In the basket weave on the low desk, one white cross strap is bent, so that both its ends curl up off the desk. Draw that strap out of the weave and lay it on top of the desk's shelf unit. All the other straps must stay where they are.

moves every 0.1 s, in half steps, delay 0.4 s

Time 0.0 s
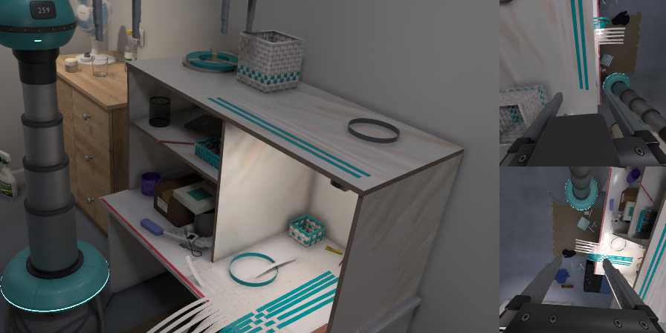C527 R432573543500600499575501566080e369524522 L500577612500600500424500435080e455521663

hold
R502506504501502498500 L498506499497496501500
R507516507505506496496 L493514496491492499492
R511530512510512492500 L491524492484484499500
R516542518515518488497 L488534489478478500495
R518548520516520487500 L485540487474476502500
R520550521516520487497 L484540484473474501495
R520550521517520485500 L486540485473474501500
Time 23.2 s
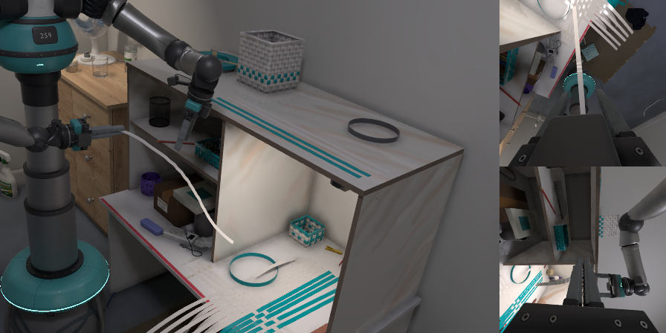C527 R425649583579504561509401495002e330609517 L468650571473596505481500402055e458603629

hold
hold
hold
R499500502
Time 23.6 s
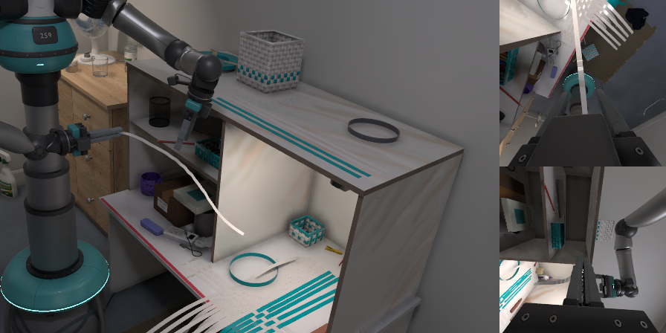C527 R425649582577500563500400499002e331609517 L468650571473596505481500402055e458603629

hold
hold
hold
hold
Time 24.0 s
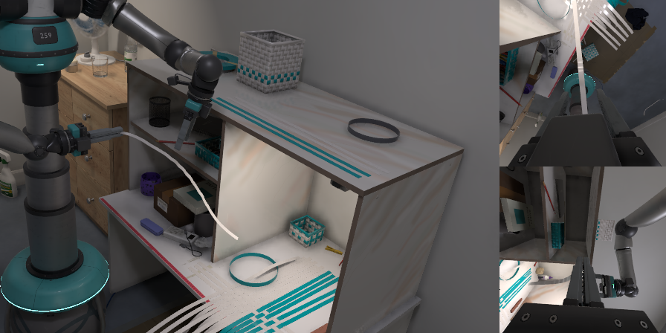C527 R425649582578500563500400499002e331609517 L468650571473596505481500402055e458603629

hold
hold
hold
hold
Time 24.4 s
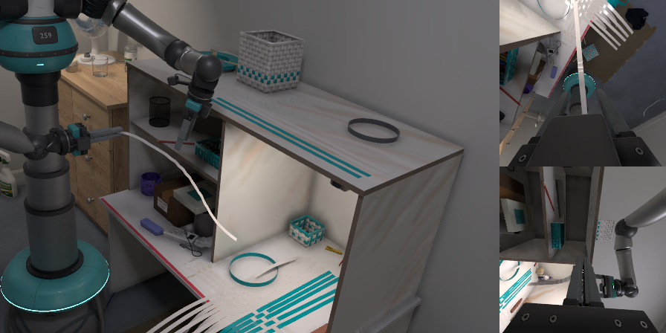C527 R425649582578500563500400499002e331609517 L468650571473596505481500402055e458603629

hold
hold
hold
hold
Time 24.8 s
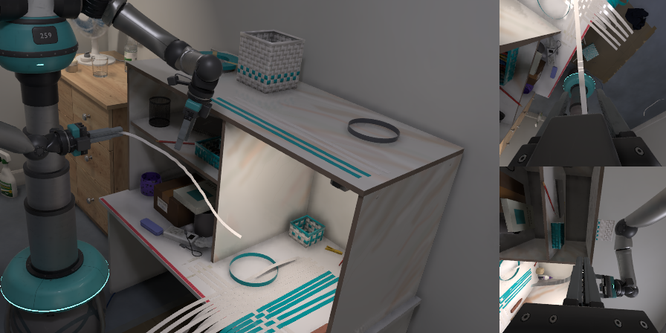C527 R425649582578500563500400499002e331609517 L468650571473596505481500402055e458603629

hold
hold
hold
hold
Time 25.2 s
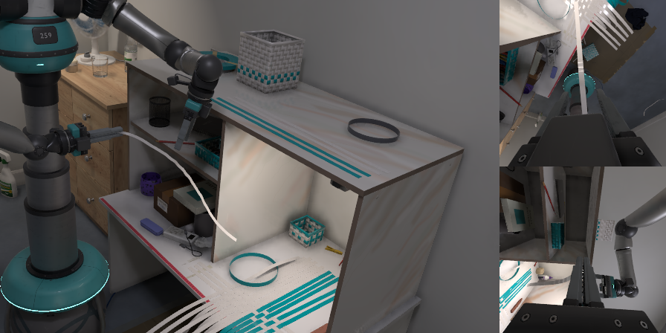C527 R425649582578500563500400499002e331609517 L468650571473596505481500402055e458603629

hold
hold
hold
hold
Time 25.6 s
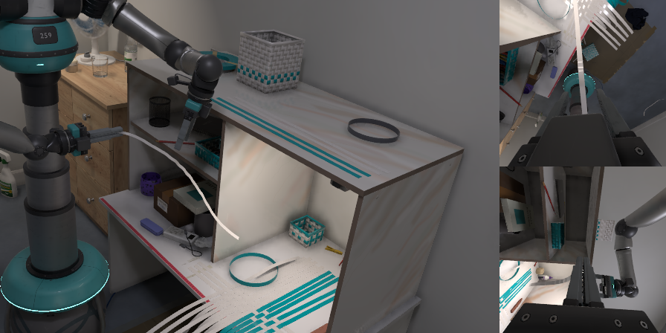C527 R425649582578500563500400499002e331609517 L468650571473596505481500402055e458603629

hold
hold
hold
hold
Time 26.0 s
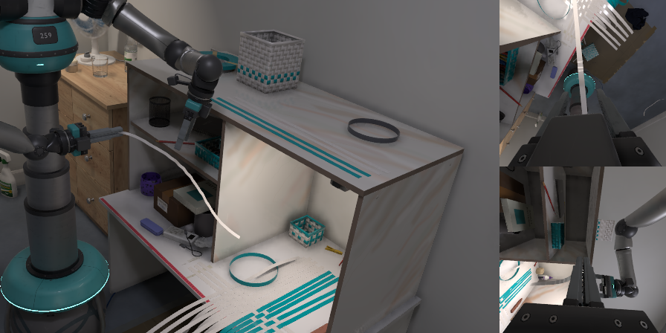C527 R425649582578500563500400499002e331609517 L468650571473596505481500402055e458603629

hold
hold
hold
hold
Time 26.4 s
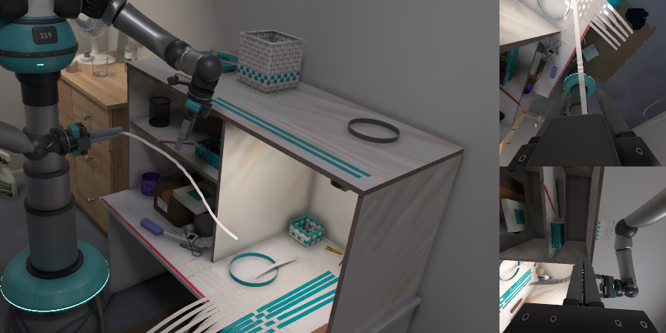C527 R425649582578500563500400499002e331609517 L468650571473596505481500402055e458603629

hold
hold
hold
hold
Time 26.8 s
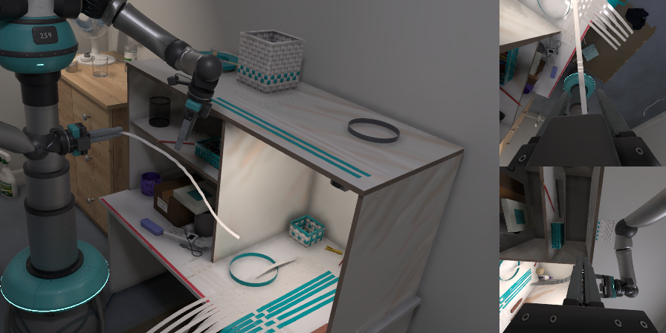C527 R425649582578500563500400499002e331609517 L468650571473596505481500402055e458603629

hold
hold
hold
hold
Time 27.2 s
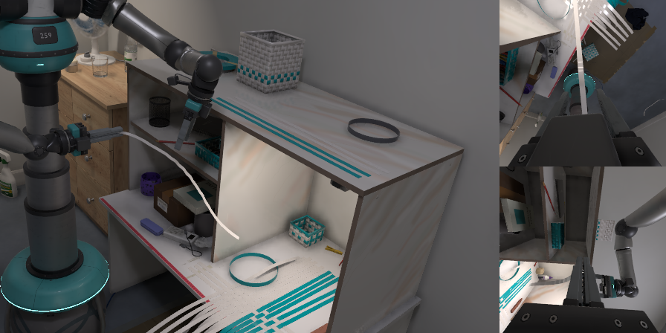C527 R425649582578500563500400499002e331609517 L468650571473596505481500402055e458603629

hold
hold
hold
hold
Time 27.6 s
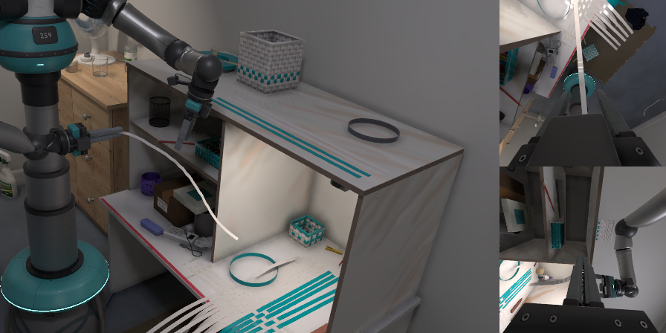C527 R425649582578500563500400499002e331609517 L468650571473596505481500402055e458603629

hold
L497514501500500500497e502496504
L494528501500500500496e503494509
L492542504e504494512
L489552505500500500497e500502510
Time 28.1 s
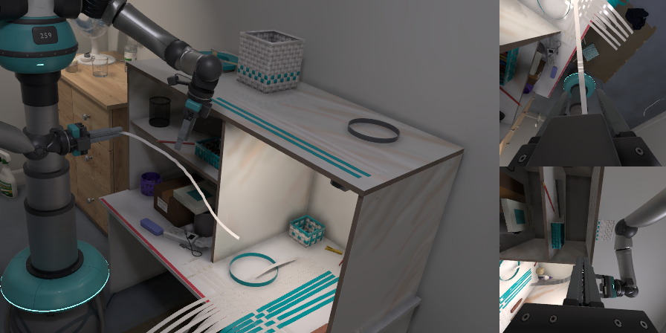C527 R425649582578500563500400499002e331609517 L468650571473596505481500402055e458603629

L488558504
R500498500 L486558503500500500497
L486548503
L489534502500500500497
